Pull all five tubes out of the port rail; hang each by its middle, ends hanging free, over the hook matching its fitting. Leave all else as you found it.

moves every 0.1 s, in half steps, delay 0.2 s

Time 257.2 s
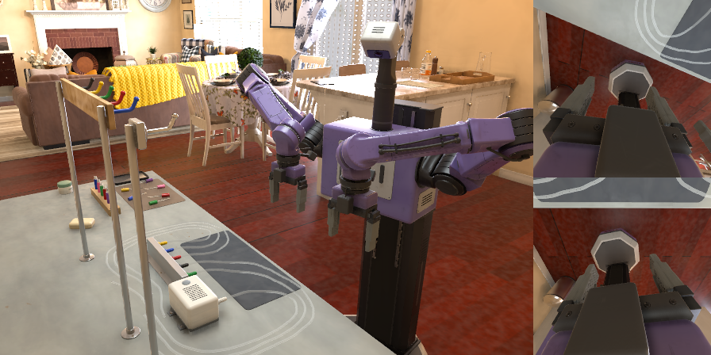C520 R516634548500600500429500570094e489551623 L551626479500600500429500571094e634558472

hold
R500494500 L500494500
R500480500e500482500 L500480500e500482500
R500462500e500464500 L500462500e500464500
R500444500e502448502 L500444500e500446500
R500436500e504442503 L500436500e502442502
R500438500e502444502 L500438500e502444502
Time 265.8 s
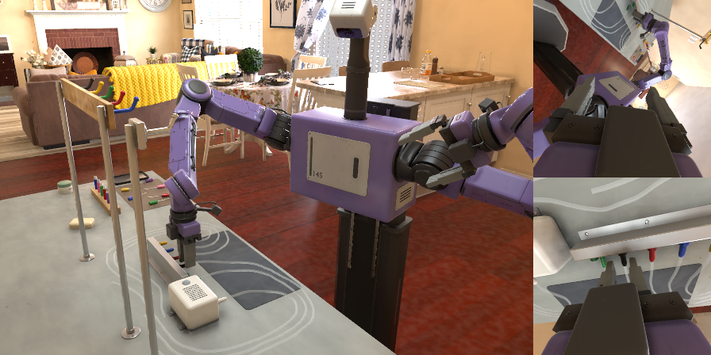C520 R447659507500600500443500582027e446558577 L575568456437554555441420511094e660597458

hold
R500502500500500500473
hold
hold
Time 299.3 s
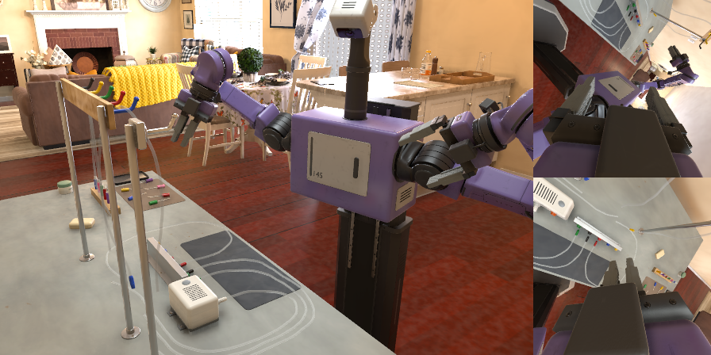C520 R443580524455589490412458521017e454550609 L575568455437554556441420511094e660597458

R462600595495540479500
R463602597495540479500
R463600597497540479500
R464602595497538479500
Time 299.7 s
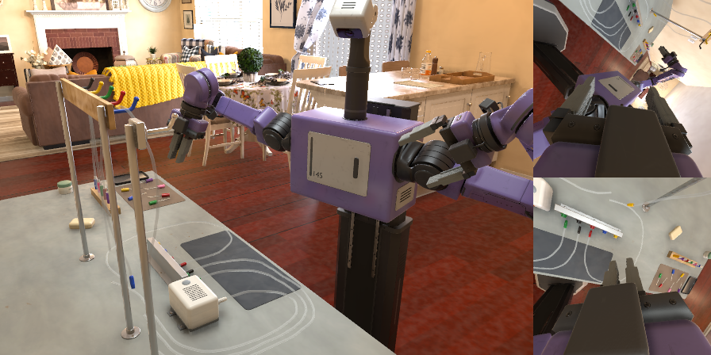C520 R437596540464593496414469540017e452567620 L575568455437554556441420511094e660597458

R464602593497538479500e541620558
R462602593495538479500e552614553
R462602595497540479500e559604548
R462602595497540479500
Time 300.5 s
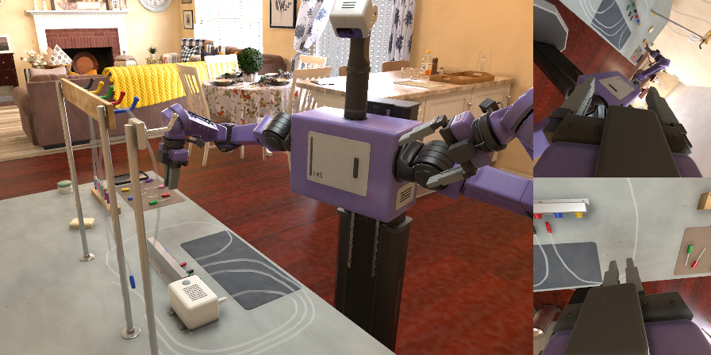C520 R425628569487599501434490575017e465604637 L575568456437554555441420511094e660597458

R480604558497532483500e543544509
R487586542498526488500e532532505
R491556527499518492500
hold
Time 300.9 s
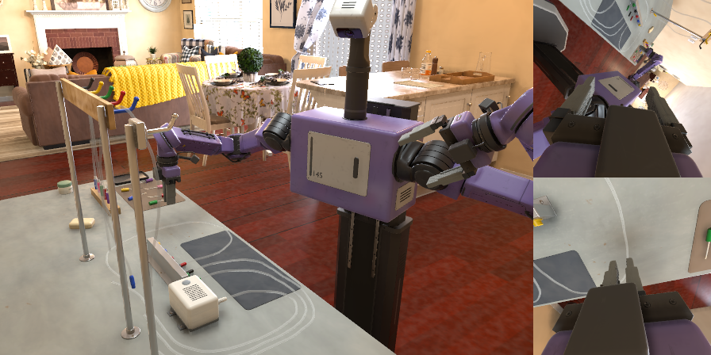C520 R421646580498600500450499586017e474614640 L575568456437554555441420511094e661597458

hold
hold
hold
R507520505500502500500
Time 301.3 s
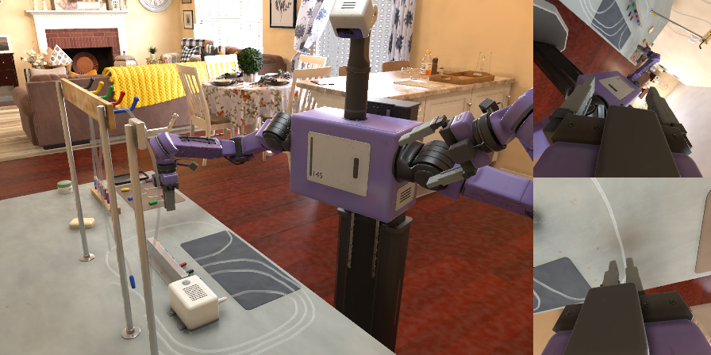C520 R420651582500600500455500589017e477617640 L575568455437554555441420511094e660597458

R515540509
R520562512500504500500e541546497
R518568511e544552493
R513566506
R508558503500502500500e525526496
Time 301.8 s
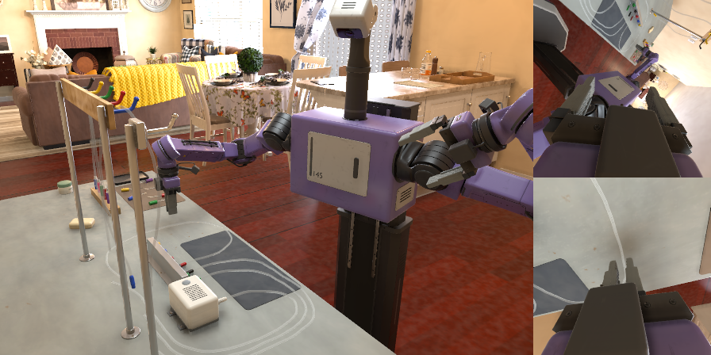C520 R422656583500600500456500590017e480620641 L575568455437554555441420511094e660597458

R504542501e514508502
R502528502e507496505
Re503494505
R500506500
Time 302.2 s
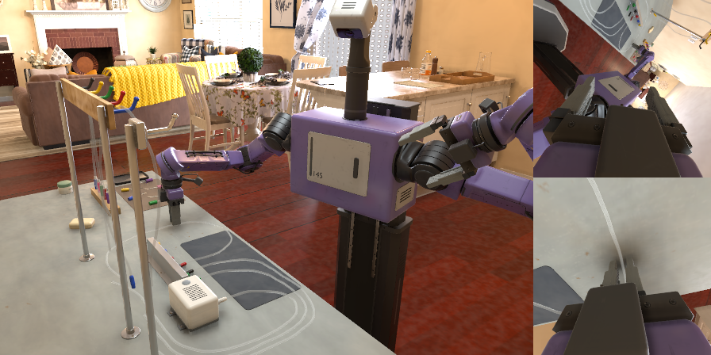C520 R423666584500600500457500590017e484625640 L575568455437554555441420511094e660597458

hold
R500502500500500500483
hold
hold
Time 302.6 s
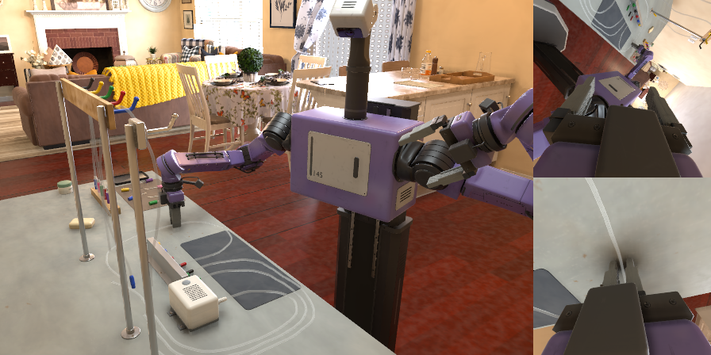C520 R424668584500600500457500590016e485624640 L575568456437554555441420511094e661597458

hold
R500496500500498500500
R498472500501492504500
R498440500503484509500
R496402497504474515500e486468514
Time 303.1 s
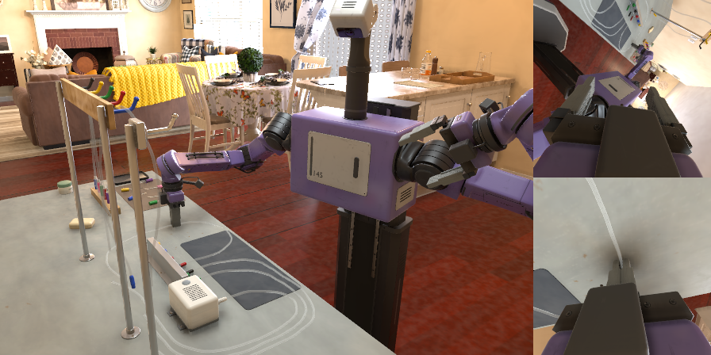C520 R424668584500600500457500590005e485624640 L575568455437554555441420511094e661597458

R497376493505466517500e479460515
R498362486507460519500e470454511
R502356478507458521500e462444510
R503358468507458521500e455438505
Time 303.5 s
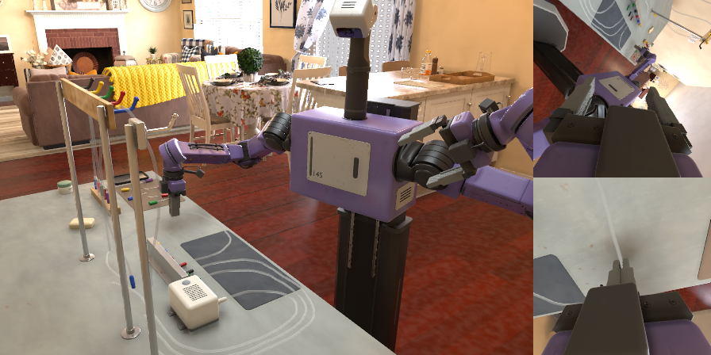C520 R423655584493600501447495585005e483620642 L575568455437554556441420511094e660597458

R507358459507458521500e447432499
R509362447507458521500e439430488
R511366437507458521500
R514370431507458521500
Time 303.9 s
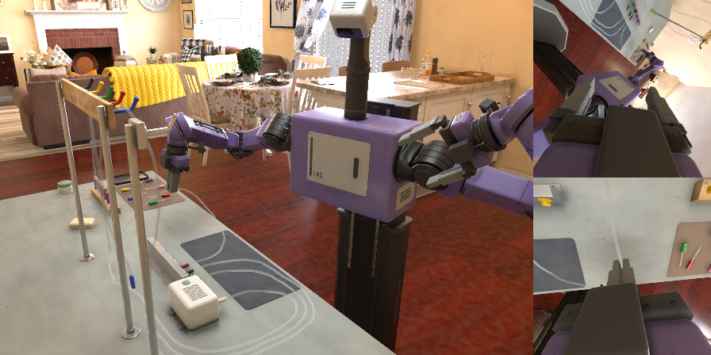C520 R423632580481598502430485570005e476611643 L575568456437554556441420511094e660597458

R515372425507458521500
R517374422507458521500
R517376420507458521500
R518378416505458521500
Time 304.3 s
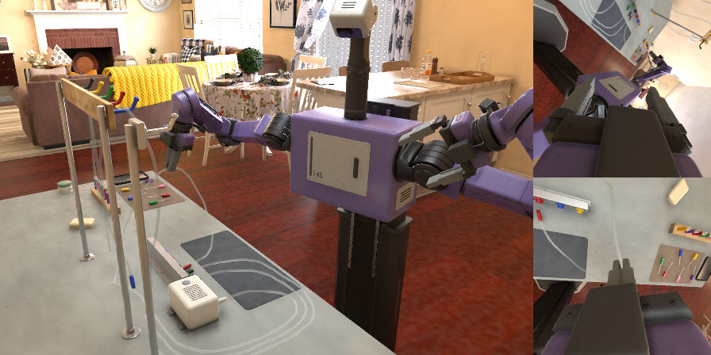C520 R425610569469595499418473551005e466598639 L575568455437554555441420511094e661597458

R517380414505458521500
R518380408504458523500
R518384406504458523500
R521386400504458523500
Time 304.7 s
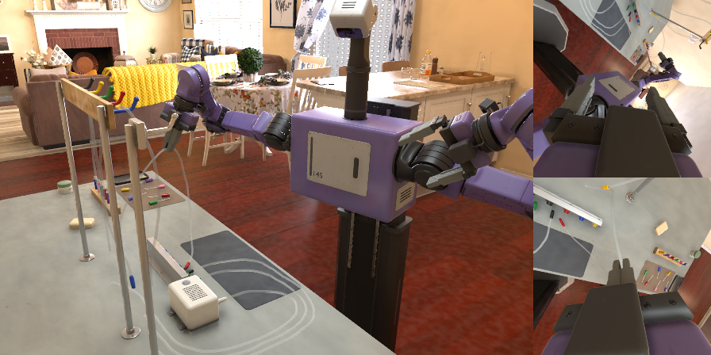C520 R428591556459591494412462530005e456584631 L575568455437554555441420511094e660597458

R521390398504458523500
R522392394505458521500
R520396392505458521500
R521398388505458521500
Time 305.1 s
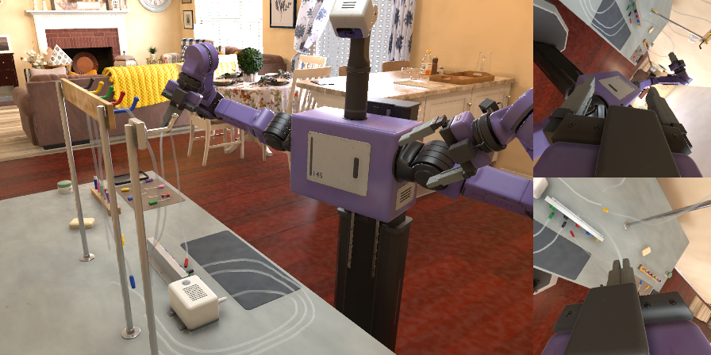C520 R431572540450585486413450508005e451568619 L575568455437554555441420511094e660597458

R521402386504458523500e494440404
R522404382504458523500e497448398
R522408382504460523500e501456395
R522410382504460523500e506462393
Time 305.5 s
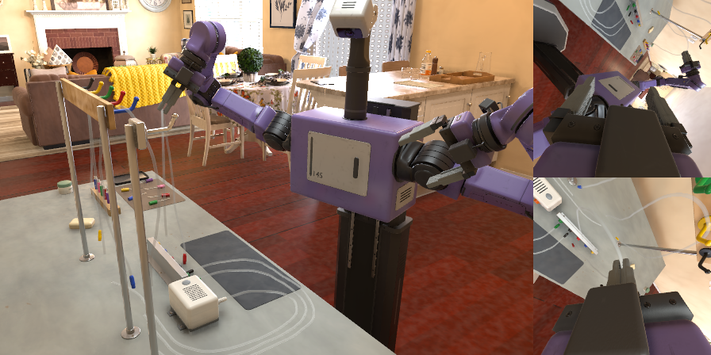C520 R435555522445580477420441487005e450555605 L575568455437554555441420511094e660597458

R521414386503462521500
R518428402503466519500
R513444425502474514500
R508466455500484510500
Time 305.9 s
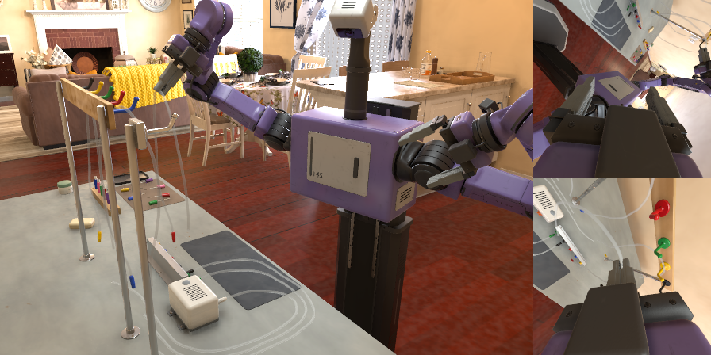C520 R438540503442574467433433468005e451548588 L575568455437554555441420511094e660597458

hold
hold
hold
hold
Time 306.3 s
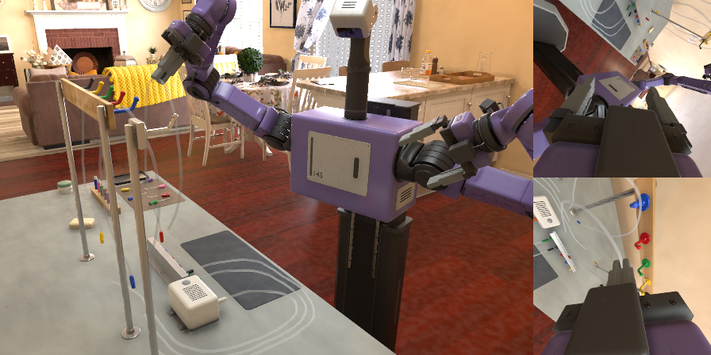C520 R440533493442571461441430460005e453546579 L575568455437554555441420511094e661597458

hold
hold
hold
hold
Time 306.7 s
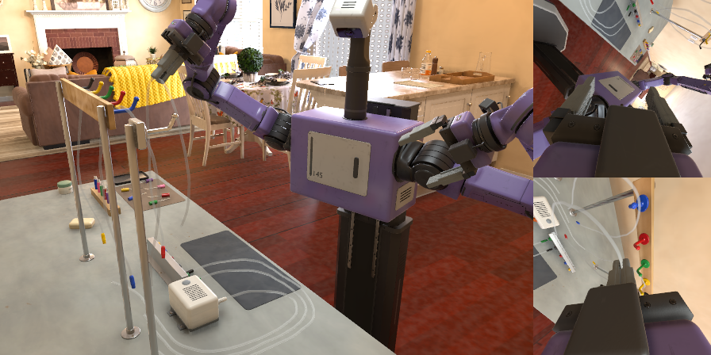C520 R440533493441571460442429460005e453546579 L575568455437554555441420511094e661597458

hold
hold
hold
R496500497
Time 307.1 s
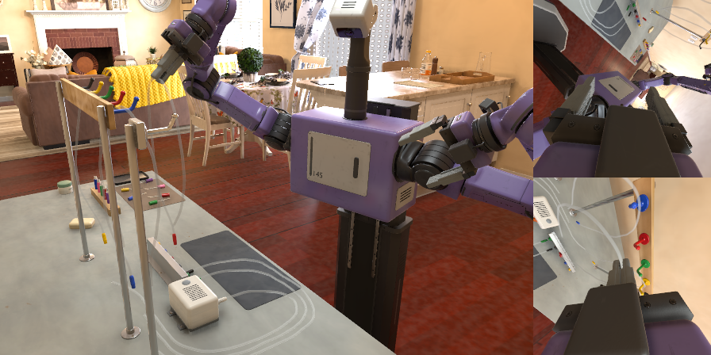C520 R440533494441571460442429460005e453546579 L575568455437554555441420511094e661597458

R476500484
R453500468e495516467
R431500454e494522452
R418502446e497524445
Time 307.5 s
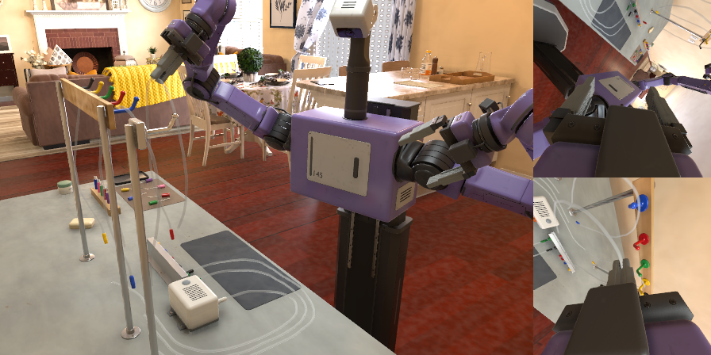C520 R440533493441571460442429460005e453546578 L575568456437554555441420511094e661597458

R416502443e501520443
R420502444e505516444
R436506445e509514449
R454514446e508512453
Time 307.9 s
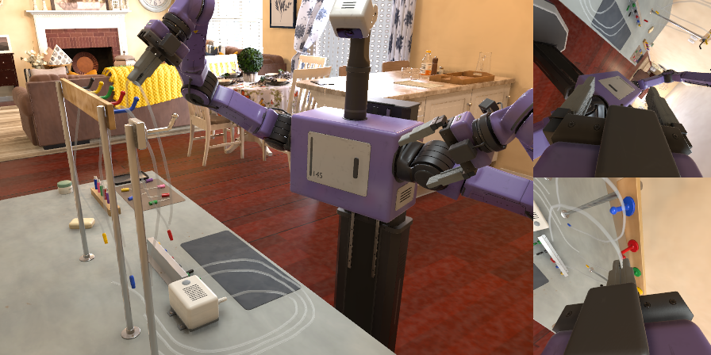C520 R428533485442571461441430460005e452549570 L575569455437554555441420511094e660597458

R480526450
R497534457
R507540471
R507540485500500500512
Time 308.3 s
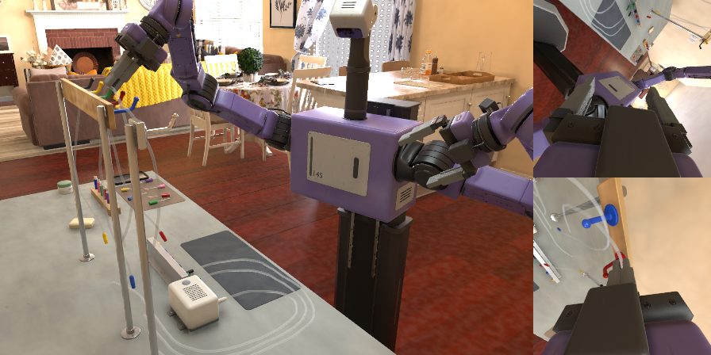C520 R419535476442571461441430460005e454551562 L575568455437554555441420511094e660597458

R503532496
hold
hold
R504500503
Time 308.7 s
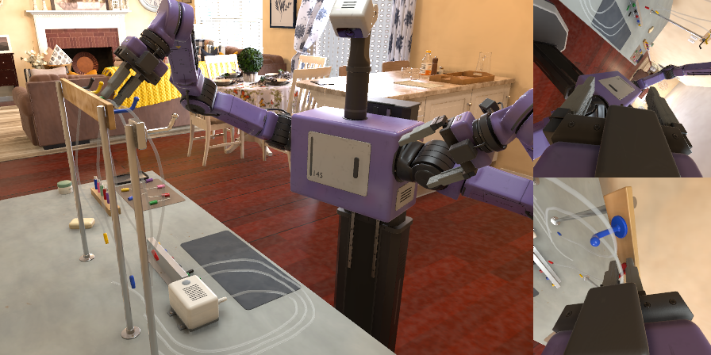C520 R420542472441571461442429460017e453553561 L575568455437554555441420511094e661597458

R522490514
R544480530e498492522
R571468548e500482536
R589464560e503472543
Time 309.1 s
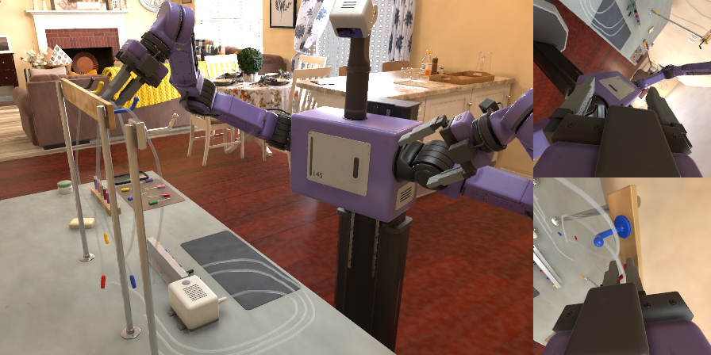C520 R421542473442571461441430460017e452553562 L575568455437554556441420511094e661597458

R605474562501502496500e509462546
R614492556501506492500e517456543
R623520543505512485500e523454534
R625546529508518479500e529452521
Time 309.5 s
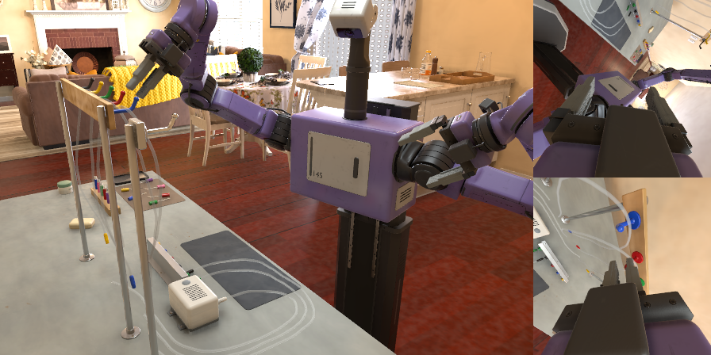C520 R433537481442571460442429460017e452550568 L575568455437554556441420511094e660597458

R621570514508520475500
R613588503508520475500
R605600491508518477500
R596608484508516479500e515492472
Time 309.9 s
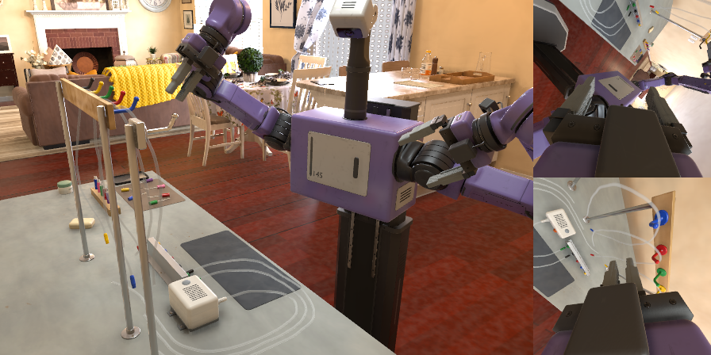C520 R453542487445576466433436464017e456543573 L575568456437554556441420511094e661597458

R589612476506516479500e511500461
R584616473506516479500e508508455
R582616471506516479500e511510449
R582618471506516479500e511514445
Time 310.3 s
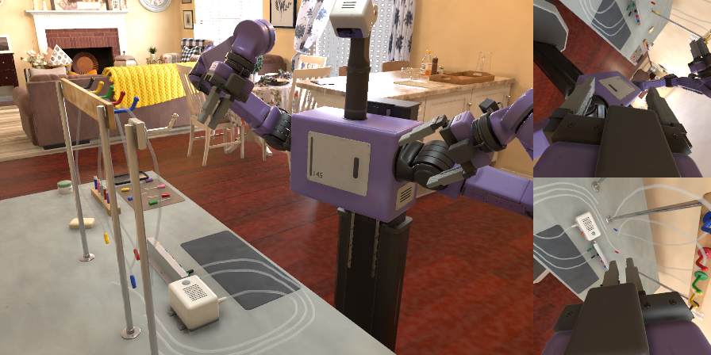C520 R469559485452584474422445469017e459540569 L575568456437554555441420511094e661597458

R582616471506516479500e512518441
R582616471506516477500e511522437
R582616471506516477500e513526435
R582616471506516477500e514532431
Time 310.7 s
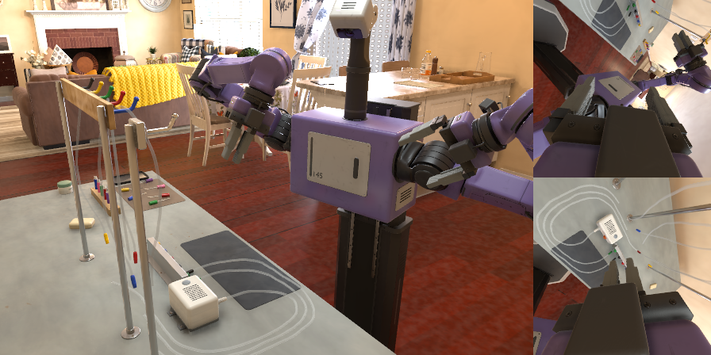C520 R482578480459589481414455475017e461542561 L575568455437554555441420511094e660597458

R582616469506518479500e516538432
R582614469506518479500e518542430
R582614469504516478500e520548430
R582614469504516478500e521552433
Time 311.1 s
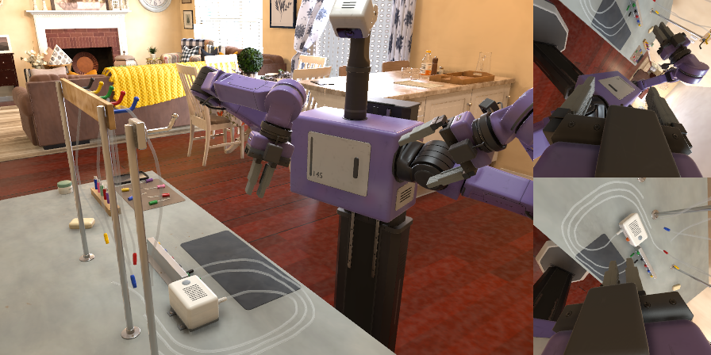C520 R495597475469594488407467482017e463546550 L575568455437554555441420511094e660597458

R582614471504516478500e523558435
R582616471504516478500e525564435
R578618470504516478500e524570439
R574620472504516478500e526572443
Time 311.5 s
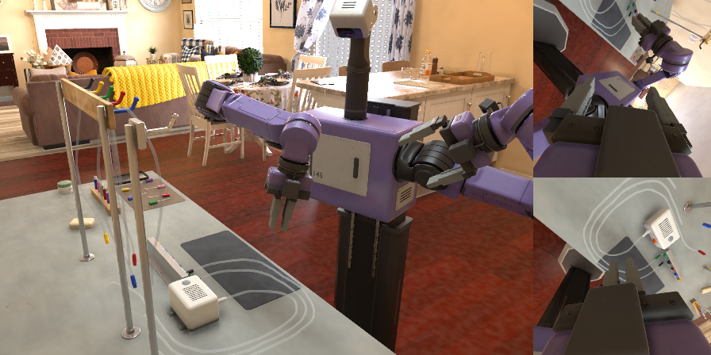C520 R509615470479598493403479491017e467554539 L575568455437554555441420511094e660597458

R567622475504518478500e522578451
R561620478504516478500e519582459
R547608484503514480500e516578466
R537590488503512484500
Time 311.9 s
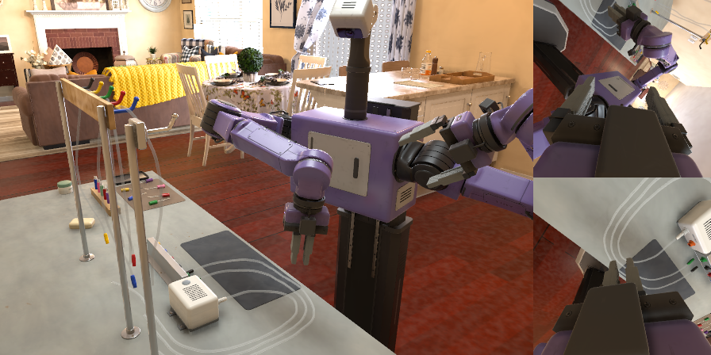C520 R521634466490599498400490499017e472565529 L575568455437554555441420511094e660597458

R522558491
hold
hold
R500502500
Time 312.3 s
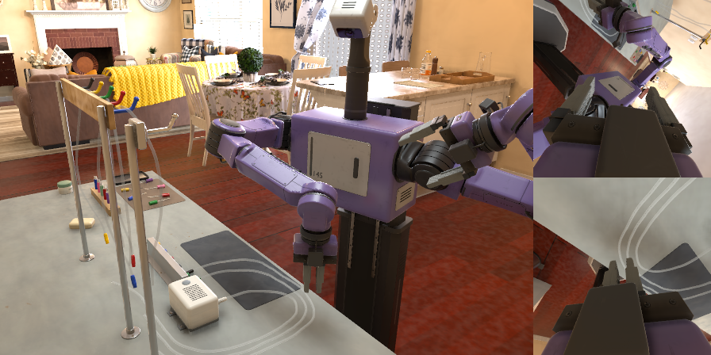C520 R528650464499600501400499507017e474576524 L575568455437554555441420511094e660597458

hold
hold
R503520505500502500500
R506542511500504500500
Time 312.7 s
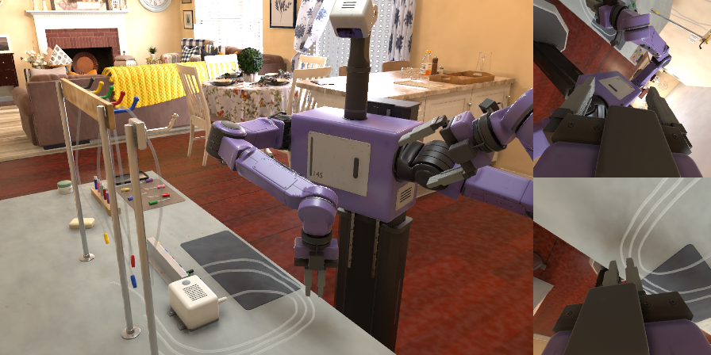C520 R528651463500600500400500507017e474576524 L575568455437554555441420511094e660597458

R508562513500506500500e501530496
R508568513500506500500e501536496
R505566509e503538494
R503558507e503534496
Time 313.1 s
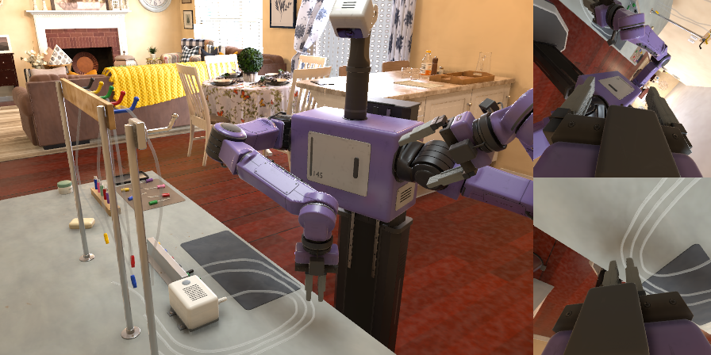C520 R529656465500600500400500509017e475578524 L575568455437554555441420511094e660597458

R502542502
R500528502
hold
hold
